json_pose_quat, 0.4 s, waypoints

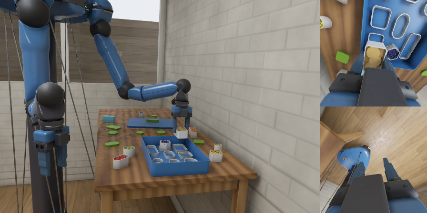R 330 -399 107, 1 0 -100, 0 -100 0, 56. L 566 198 103, 0 0 -100, -84 -54 0, 51. Base. Camera 862 -929 434, -34 92 -18, 94 35 4
{"right": {"position": [0.330, -0.399, 0.107], "rotation": [0.001, -1.000, -0.001, -0.003], "gripper": 0.056}, "left": {"position": [0.566, 0.198, 0.103], "rotation": [0.000, 0.877, -0.480, -0.001], "gripper": 0.051}, "base": [0.000, 0.000, 0.000]}

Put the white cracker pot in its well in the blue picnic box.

{"left": {"position": [0.569, 0.188, 0.095], "rotation": [0.000, 0.875, -0.483, -0.001], "gripper": 0.041}, "base": [0.000, 0.000, -0.001]}
